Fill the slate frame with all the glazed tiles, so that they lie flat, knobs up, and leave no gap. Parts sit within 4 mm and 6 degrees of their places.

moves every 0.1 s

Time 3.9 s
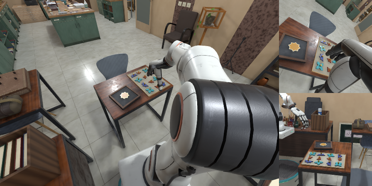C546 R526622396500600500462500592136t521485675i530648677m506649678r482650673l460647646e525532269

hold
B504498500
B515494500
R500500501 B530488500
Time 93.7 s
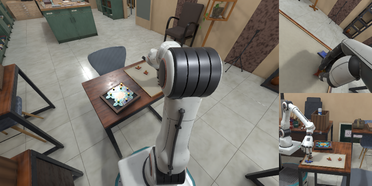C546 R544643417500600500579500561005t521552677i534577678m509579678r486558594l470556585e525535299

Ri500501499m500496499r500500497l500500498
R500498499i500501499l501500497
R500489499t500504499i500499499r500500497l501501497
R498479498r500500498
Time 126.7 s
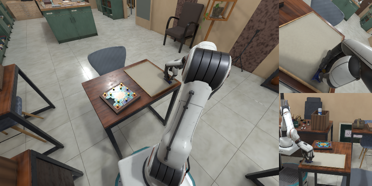C546 R561643428500600500439500579008t522552677i534582678m509581678r486557594l470556585e545545316

Rt499504500i500494500m500494500
Rt499500500i500494500m499500500
Rt500502499i499499499m499499499
R500499499t500503499m500499499r500500498l500500498
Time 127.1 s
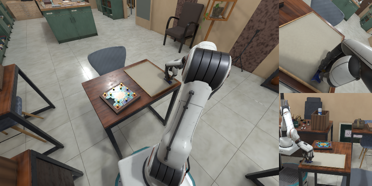C546 R560643428500600500439500579004t521552677i534577679m509578678r486557594l470556585e545545316

Rm500498499r500500496l500500497
R500493499i500499500l500500497
R499483499r500501497l501500498
R493474496500498500500
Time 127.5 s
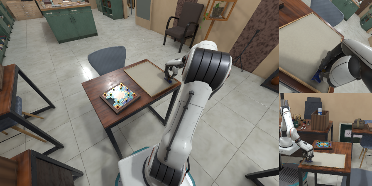C546 R561640428500600500439500579004t521553677i534578678m509578678r486557590l470556582e545544315

R483469490500497500500
R471472484500496500500
R460478478500496500500
R454488475500496500500
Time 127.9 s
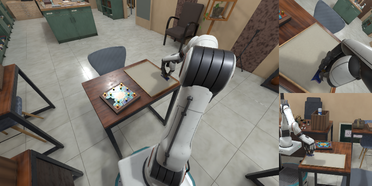C546 R549629422500600501435499576004t521553677i534578678m509578678r486558589l470556581e539539307

R453493475500496501500
R453497474499496501500
R452498474499497501500
R453499474500497501500
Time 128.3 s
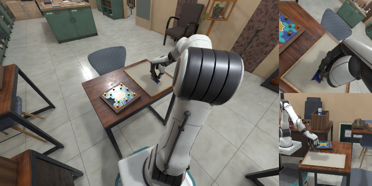C546 R529627411500600501431499572004t521553677i534578678m509578678r486558589l470556581e531534294

R453499474500496501500
R452499474500496501500
R453499475500496501500
R453499474500496501500
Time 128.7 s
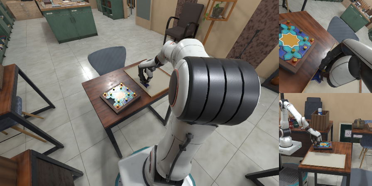C546 R508627400500600502427499568004t521553677i534578678m509578678r486558589l470556581e527532282

R453499474499496501500
R452499474499496501500
R453499475500496502500
R453499474500496502500
